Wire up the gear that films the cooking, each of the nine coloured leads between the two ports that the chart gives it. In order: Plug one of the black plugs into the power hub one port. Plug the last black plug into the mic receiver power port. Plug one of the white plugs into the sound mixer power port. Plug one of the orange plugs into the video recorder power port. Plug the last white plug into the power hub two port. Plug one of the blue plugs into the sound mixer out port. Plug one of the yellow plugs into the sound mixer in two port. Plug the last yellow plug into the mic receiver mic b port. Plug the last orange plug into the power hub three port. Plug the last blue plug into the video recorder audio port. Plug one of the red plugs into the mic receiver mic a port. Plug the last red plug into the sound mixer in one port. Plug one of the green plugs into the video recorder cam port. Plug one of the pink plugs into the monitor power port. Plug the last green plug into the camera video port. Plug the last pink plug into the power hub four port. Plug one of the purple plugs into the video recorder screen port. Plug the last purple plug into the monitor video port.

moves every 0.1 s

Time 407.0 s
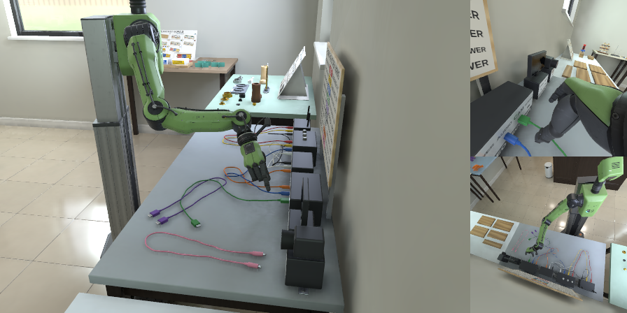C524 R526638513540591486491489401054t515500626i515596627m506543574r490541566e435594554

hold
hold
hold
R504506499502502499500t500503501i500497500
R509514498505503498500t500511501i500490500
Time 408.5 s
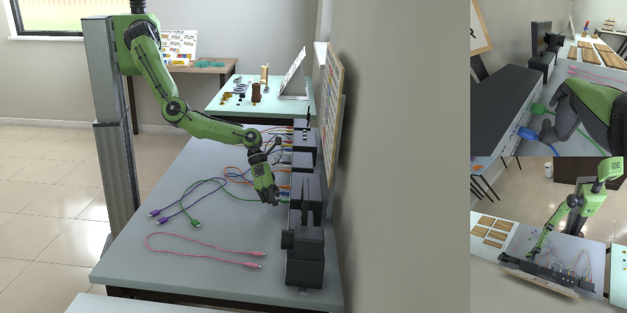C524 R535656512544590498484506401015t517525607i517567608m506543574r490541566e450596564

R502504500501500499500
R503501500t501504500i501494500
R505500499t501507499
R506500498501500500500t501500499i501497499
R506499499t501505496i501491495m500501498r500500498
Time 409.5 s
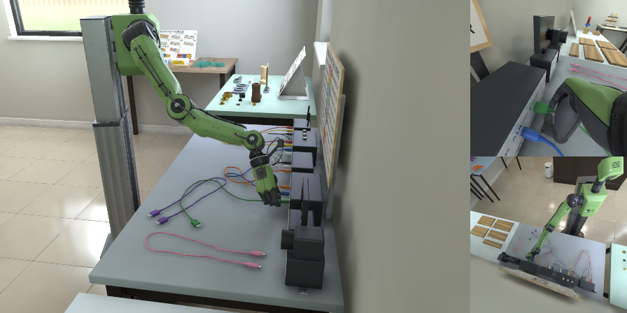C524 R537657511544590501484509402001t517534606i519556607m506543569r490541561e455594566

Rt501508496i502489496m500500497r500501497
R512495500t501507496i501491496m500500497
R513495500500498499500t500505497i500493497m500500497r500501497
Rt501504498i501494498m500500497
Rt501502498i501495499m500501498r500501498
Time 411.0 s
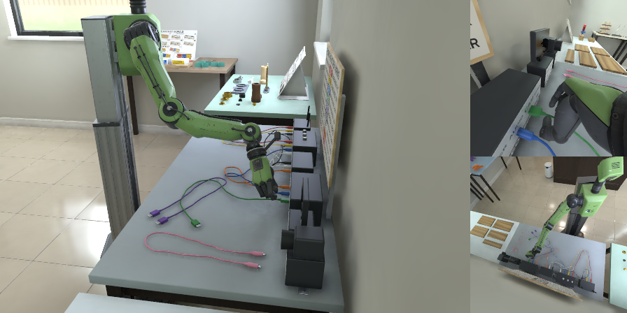C524 R533650513543590495484502401012t518528607i518566608m507544574r490540566e445597562

R495488537494481488500
R498491546497477485500
R500493549500476485500i500499500
R501496547502479487500
R502497540503483490500
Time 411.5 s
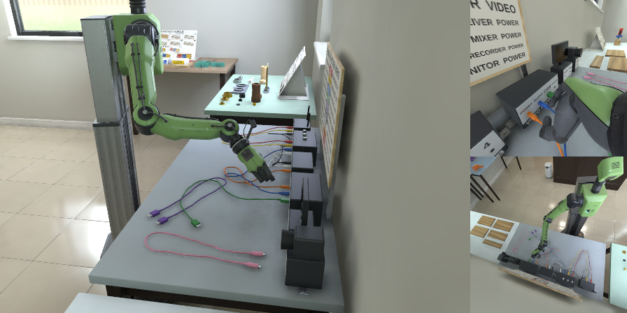C524 R532645535562578510520497402011t518528607i518566608m507544574r490540566e423599556

R501499530503488493500
R500500521502492495500
R500500511
R500500505501499499500
hold
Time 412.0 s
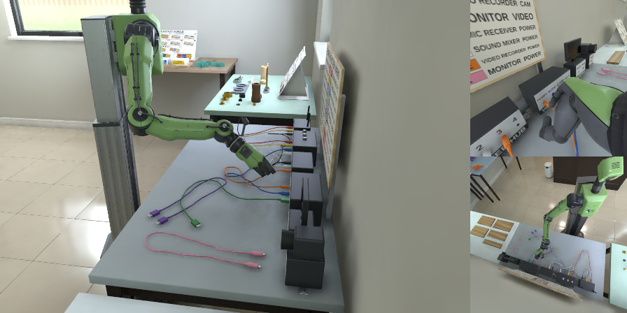C524 R533644545566572521532498405011t518528607i518565608m507544574r490540566e420600556

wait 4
R499501500
hold
hold
R500499500
hold
B499500498
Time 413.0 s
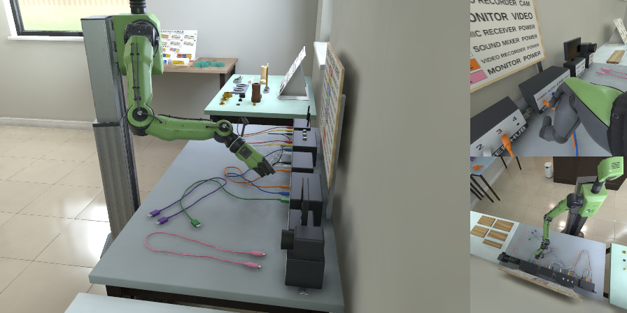C524 R532644545566572521532498405011t518528607i518565608m507544574r490540566e419600556

B497500492
B495500483
B492500473
B489500464
R499500499 B486501456
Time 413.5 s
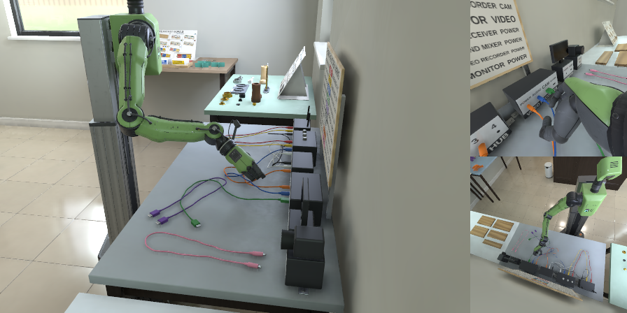C524 R521644535567572516525498403011t518528607i518565608m507544574r490540566e409600554

R498499499 B483501448
B481501441
R499499500 B479501435
B477501429
R499500500 B475502424
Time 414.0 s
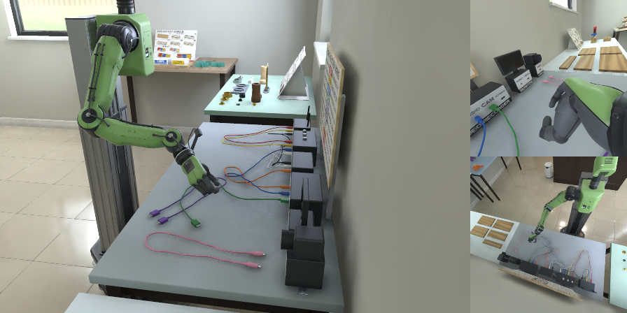C524 R482644509569572501504498400011t518528607i518565608m507544574r490540566e377600552

B474502420
B473502418
B473502416
R500499500 B473502414
B472502414
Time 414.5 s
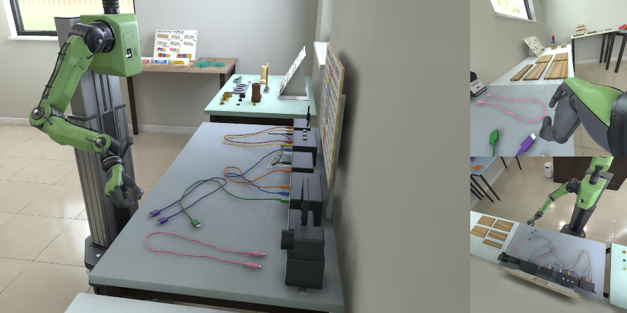C524 R420644489566572481474498403011t518528607i518565608m507544574r490540566e332600561

B472502416
B473502418
B475502421
B476502424
B477502430
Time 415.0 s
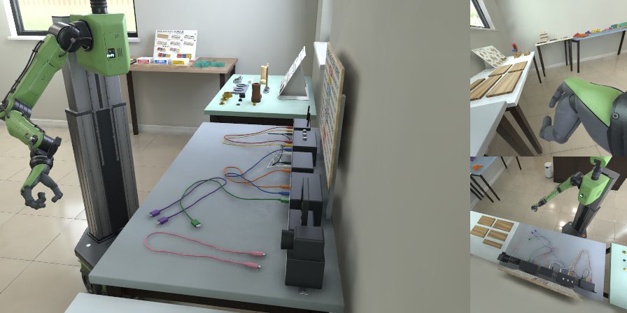C524 R357644488558572462447498415011t518528607i518565608m507544574r490540566e294600582

R501499500 B479502436
R501499500 B481501443
B484501450
R502500499 B486501458
B489501465
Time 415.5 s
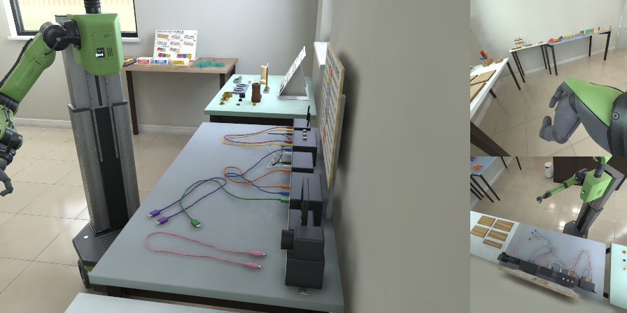C524 R315644498549572451431498428011t518528607i518565608m507544574r490540566e272600603

B492501475
R501500500 B495501484
R503500499
B504501502
B513501512
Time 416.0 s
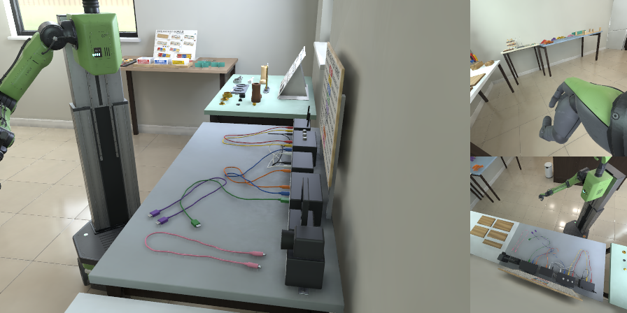C524 R306644501547572449428498431011t518528607i518565608m507544574r490540566e268600608

B523501521
B533501529
R503501498 B543502536
B551502545
R503501499 B558503551
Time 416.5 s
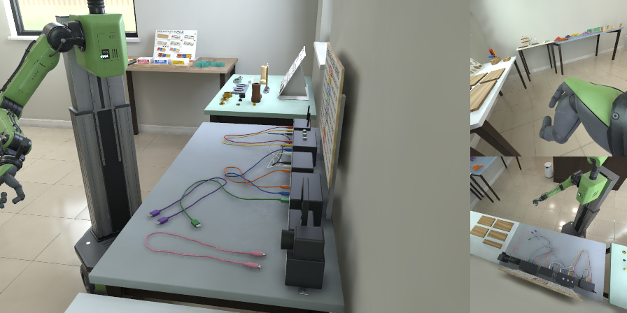C524 R339644483553572455437498423011t518528607i518565608m507544574r490540566e288600584

B563503557
B568504562
B570504565
R502500500500499500500 B571505567
B570505566
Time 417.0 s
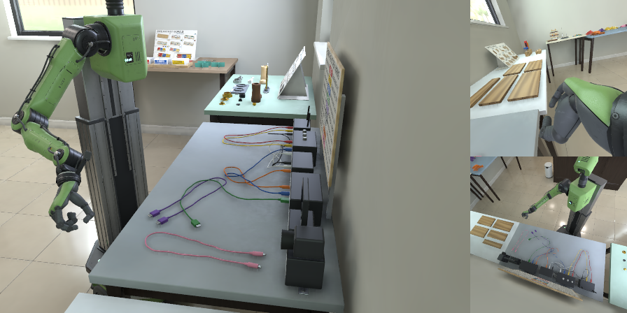C524 R405644458562572469456498410011t518528607i518565608m507544574r490540566e332600545

B569504564
B565504559
R499499501500500500500 B560504556
B553503549
B546502540
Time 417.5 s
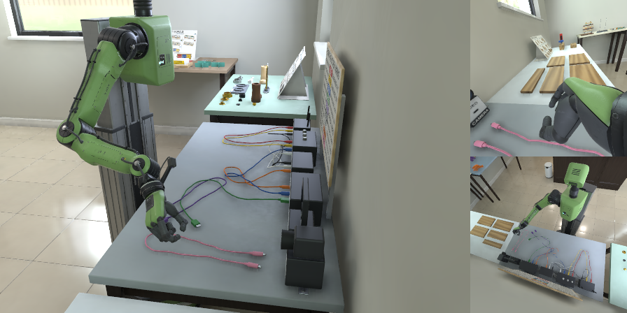C524 R471645450567572483477498403011t518528607i518565608m507544574r490540566e380600519

R498498501 B537502533
B527501524
B517501513
R496498500
hold
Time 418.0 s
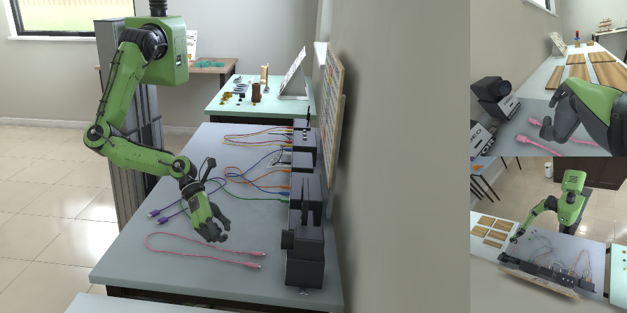C524 R495644450568572488485498401011t518528607i518565608m507544574r490540566e400600512

hold
R500499501500500500500
hold
hold
hold
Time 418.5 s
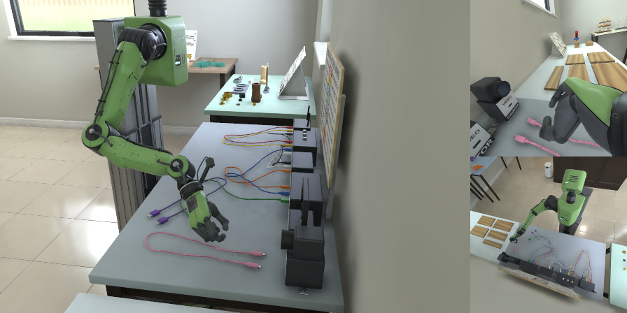C524 R495644450568572488485498401011t518528607i518565608m507544574r490540566e399600512

hold
hold
hold
R504504498500501503500t500501500 B500500500
R508509496500501507500
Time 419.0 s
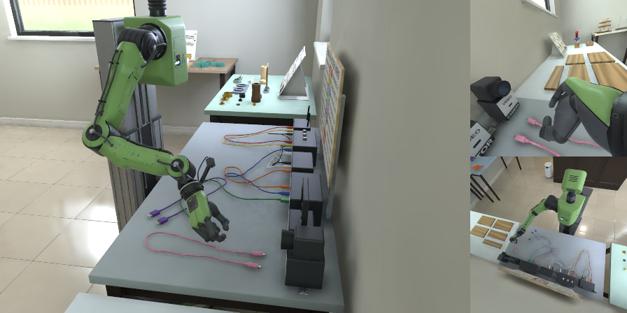C524 R495645450567573488484498401011t518528607i518565608m507544574r490540566e400601512

R514516494501502513500
R518520491502502517500
R521521490504500519500
R519520491506499519500
R514515493506499515500
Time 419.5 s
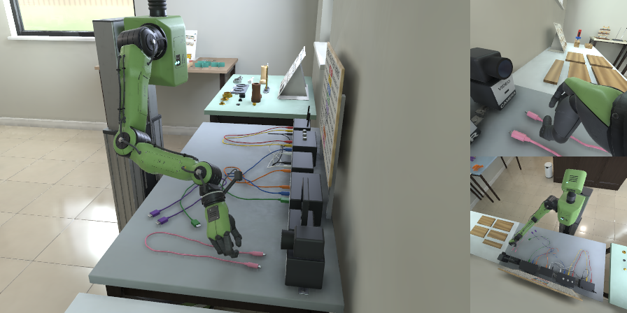C524 R503655446543590492484498401011t518529607i518565608m507544574r490540566e424606515

R509509495504498510500
R503504497502499506500
R500501499
R499500500500500500500
hold
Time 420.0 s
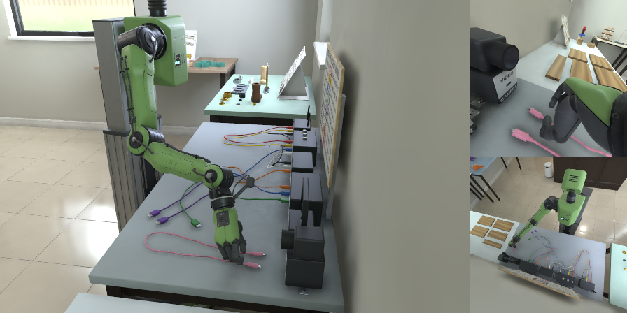C524 R505658444534594496485501401011t518529607i518565608m507544574r490540566e432605515

R501500500
R504502499499498500500
R508506498499496500500
R511510497499495500500
R512513497499494499500
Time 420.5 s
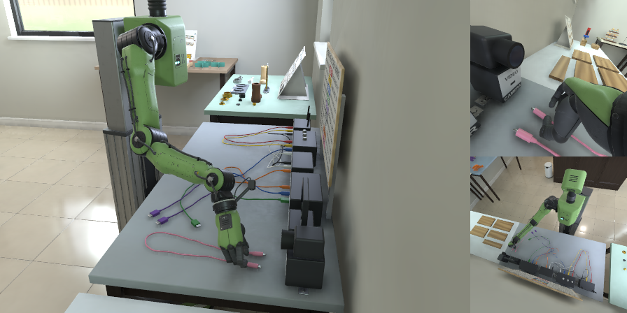C524 R508661444535594497490500400011t518529607i518565608m507544574r490540566e435604515

R509514498499495499500
R504512499
R502508499500499500500
R500505500
R500502500500500500500
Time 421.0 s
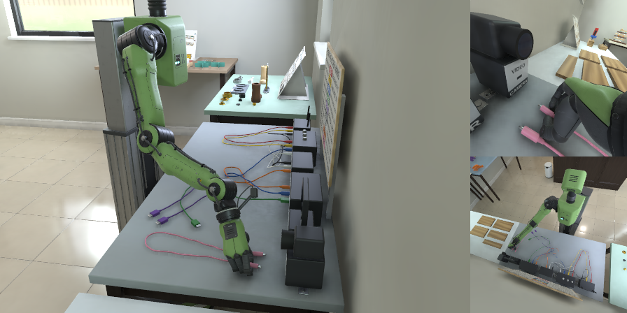C524 R511666443536593498495500400010t518529606i518565608m507544574r490540566e439603516

R499502500t500499500
hold
Rt499503500i500496500
Ri500495500
Rt500504500
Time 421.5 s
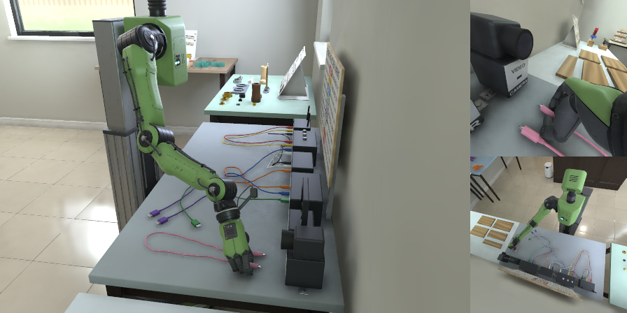C524 R511666443536593498495500400007t517531606i518562608m507544574r490540566e439604516

Rt500503500i501495500
Ri501495500
Rt500502501
Rt500501499i500498499
Rt501509496i501492495m500500498r500500498
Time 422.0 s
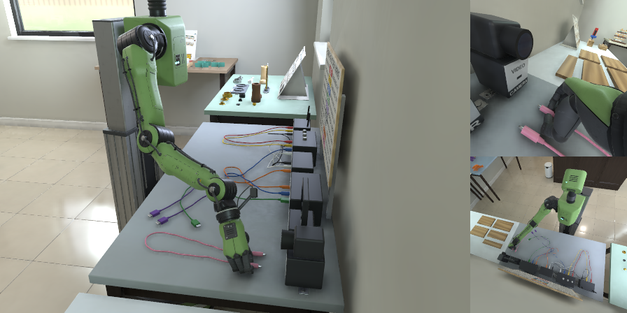C524 R511666443536593498495500400002t518533606i519558608m507544574r490540566e439604516

Rt502516491i503486490m500500497r500500497
Rt502517490i503485490m500500497
Rt502518491i503483490m500500497r500500497
Rm500500497r500500497
Ri503483490m500500497
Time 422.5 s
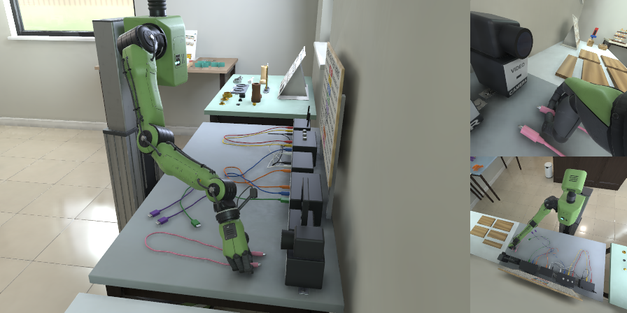C524 R510666443536593498495500400000t517536605i520556607m507544570r490540561e439604516

Rt503517490i503483489m500500497r500501497
hold
R500500500m500500497r500501497
R500495500499500500500
R500487500499500501500t503515491i503485490m500500497r500501498
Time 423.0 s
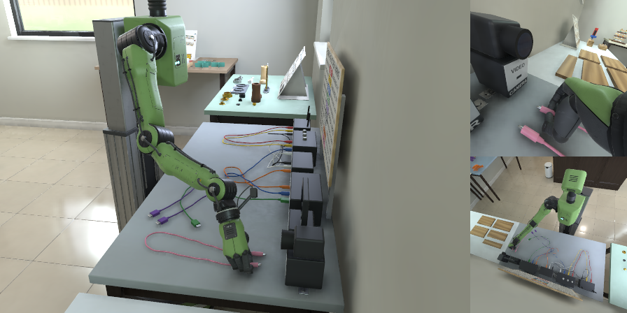C524 R510665443536593498495500400000t517536605i519556607m507544565r490542557e439604516

R497478500498500502500t502511494i502489493m500500497r500501498
R494473501499502504500t502506497i501493496
R486472501501505508500i500492496m500501498r500501499
R479474502504508513500t503508496i498491495
R468478502508513517500t503510495i501490494m500501500
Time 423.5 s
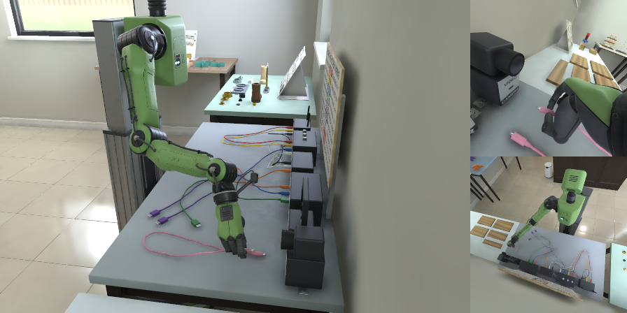C524 R504653443525597497489500401000t517535605i520556607m507545562r490543555e434603513

R460480503511516520500t502512494i501488493
R457483503511517520500t502514492i502487491
R459485503510515517500t503516491i502485490
R467488502507512513500t504518489i501483488
R476491501504509509500t504518490i503484489
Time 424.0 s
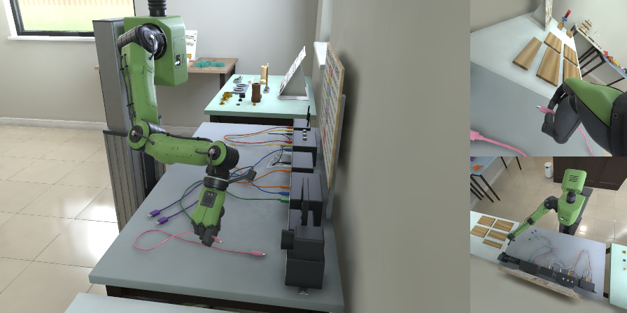C524 R484645445496599511462508408000t518536605i519556607m507545562r490543555e435598508

R487495501502505505500t503516491i503485490
R495499501501502502500t502511495i502489494
Rt502507497i501493496m500500499
R499500500
Rm499500500
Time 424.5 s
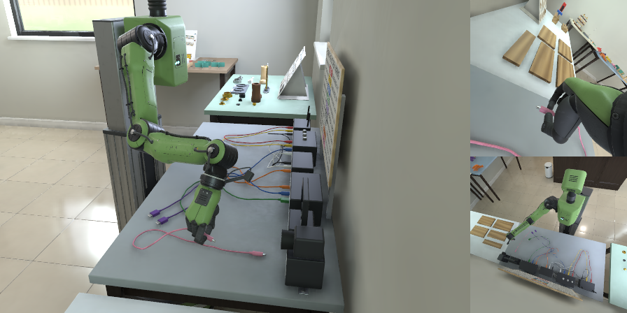C524 R480643446493599513458509410000t518535606i519556607m507545562r490543555e434597507

Rm500500501
hold
B499500503
B494500515
B487500533
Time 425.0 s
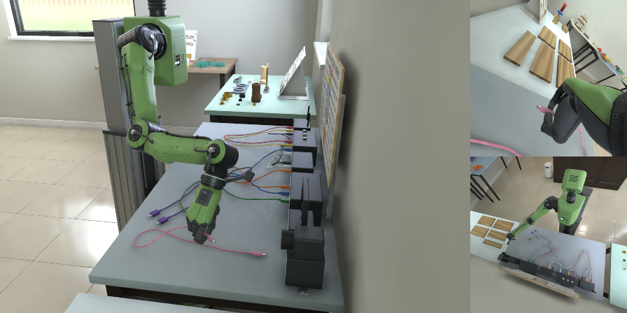C524 R481644446492599513459509409000t518535606i519556607m507545562r490543555e435597508

R501498502 B481499551
B477499564
R501499502 B474498570
B473498570
B475498564
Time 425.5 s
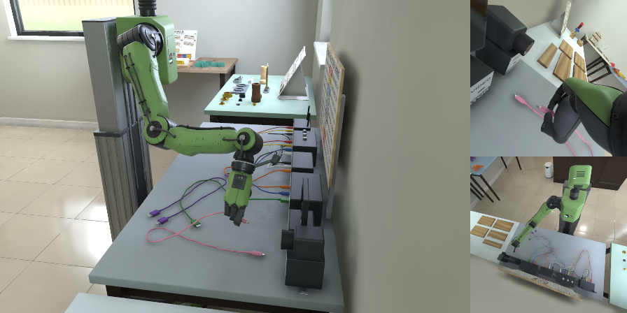C524 R505643467490599511479509403000t518535606i519556607m507545562r490543555e446597517

B480499553
B486499537
R501501499 B493500518
hold
R500500498
